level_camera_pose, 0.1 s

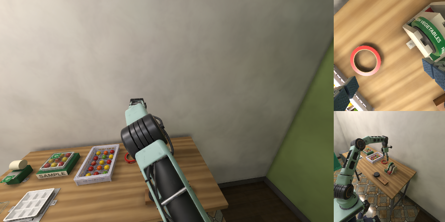R -163 509 610, -3 100 8, 97 5 -24, 126. Base. Camera 1508, 0 41 91, 100 0 0
R459627403497600508597505476126 B500500500

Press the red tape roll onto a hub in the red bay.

R456630404498598518599505487126
